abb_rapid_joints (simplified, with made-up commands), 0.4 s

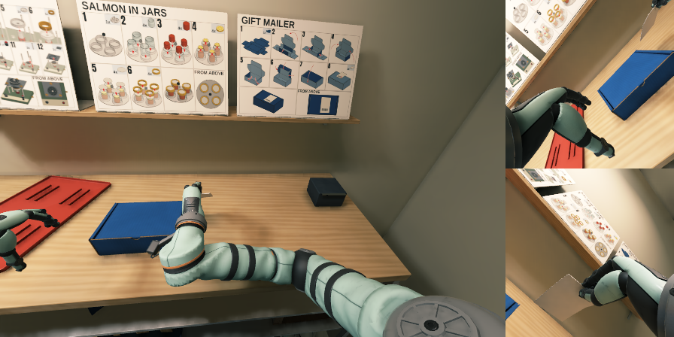R joints 46 23 -46 114 -8 -119 104, 550 -124 188, 76 -35 -55, 50 -22 84, 0, tips 13 33 104, 18 41 105, 3 43 105. L joints 53 58 -25 112 82 -88 55, 549 201 180, 16 -6 -99, -91 38 -17, 76, tips 12 5 105, 18 -83 105, 3 -84 105. Torso joints 249. Base. Head -30 27. Camera 137 -45 536, 71 -45 -54, -50 -86 6
T_ROB_R: MoveAbsJ [46.0,22.5,-46.3,114.3,-8.1,-118.9,103.6], v10, fine, tool0;
T_ROB_R: g_MoveTo 0.0;
T_ROB_R: Set_thumb [12.6,33.2,103.8];
T_ROB_R: Set_index [18.0,40.9,105.1];
T_ROB_R: Set_middle [3.4,43.1,104.5];
T_ROB_L: MoveAbsJ [52.5,57.6,-25.5,112.4,82.0,-88.3,54.7], v10, fine, tool0;
T_ROB_L: g_MoveTo 75.7;
T_ROB_L: Set_thumb [12.5,4.8,104.6];
T_ROB_L: Set_index [18.1,-83.2,105.3];
T_ROB_L: Set_middle [3.5,-83.7,105.3];
Set_torso [248.7];
Set_base [0.0,0.0,0.0];
Set_head [-30.2,26.6];

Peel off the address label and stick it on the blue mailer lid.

T_ROB_R: MoveAbsJ [54.9,7.9,-49.0,93.8,-11.8,-116.8,107.2], v300, fine, tool0;
T_ROB_R: Set_thumb [14.5,43.2,100.0];
T_ROB_R: Set_index [16.9,34.9,102.9];
T_ROB_R: Set_middle [3.6,40.5,103.2];
T_ROB_L: MoveAbsJ [52.5,57.7,-25.4,112.5,82.1,-88.3,54.7], v10, fine, tool0;
T_ROB_L: g_MoveTo 75.3;
T_ROB_L: Set_thumb [12.5,5.4,104.6];
T_ROB_L: Set_middle [3.5,-83.3,105.9];
